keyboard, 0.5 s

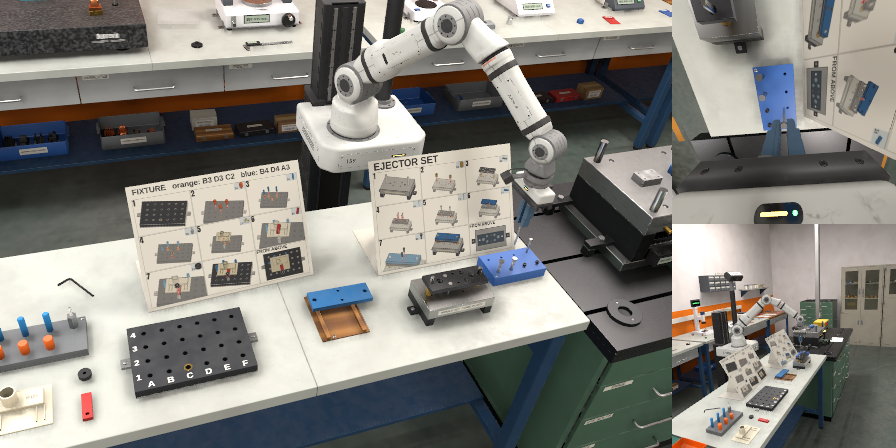R 567 990 1290, 0 100 -1, -33 0 94, 8. Base. Camera 1150, 5 63 78, 100 -8 0

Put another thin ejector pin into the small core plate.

> a75 r34 s76 x8
